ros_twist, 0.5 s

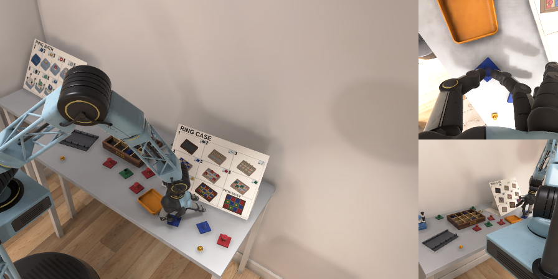R 473 -440 839, 11 8 -99, 90 -44 6, 9, tips 0 -17 175, 30 119 162, 0 15 178, -30 119 162. Camera -209 -905 1987, 67 35 -65, 54 -83 11

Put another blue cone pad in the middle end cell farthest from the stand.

twist: {linear: {x: 0.000, y: 0.036, z: 0.111}, angular: {x: -0.01, y: 0.01, z: -0.02}}
gripper: {position: 0.000}
thumb: {thumb_x: 0.000, thumb_y: 0.000, thumb_z: 0.000}
index: {index_x: 0.000, index_y: -0.025, index_z: 0.016}
middle: {middle_x: 0.000, middle_y: 0.000, middle_z: 0.000}
ring: {ring_x: 0.000, ring_y: -0.026, ring_z: 0.017}
